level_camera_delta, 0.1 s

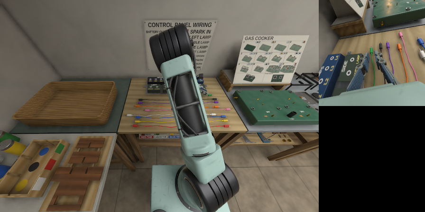R 328 514 572, 80 57 17, 20 1 -98, 21. Base. Camera 565, 0 76 65, 100 0 0

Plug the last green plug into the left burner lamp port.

R528510506500499500500 B500500500
